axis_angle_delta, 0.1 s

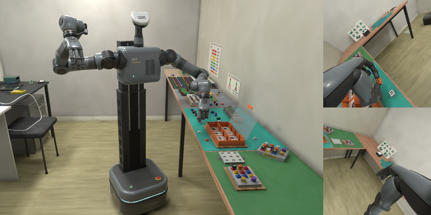R 349 -458 435, 0 0 -100, 100 0 0, 96, tips 17 -13 122, 29 106 123, 6 107 125, -18 107 121. L 549 186 88, 2 -1 -100, -82 57 -2, 4, tips 17 -31 108, 25 -58 110, 6 -45 65, -13 -41 58. Base. Camera 1601 -665 644, -82 45 -34, 47 88 2

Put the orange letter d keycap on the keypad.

right position: 0.4 0.0 -0.1; rotation: -0.08 1.00 0.02 0.2
left position: 0.3 0.1 -0.2; rotation: 0.10 0.99 -0.12 0.2; gripper: 0.0; thumb: 0.1 -0.5 -0.2; index: 0.0 0.5 -0.2; middle: 0.0 0.0 0.0; ring: 0.0 0.0 0.0
base: 2.3 0.0 0.0
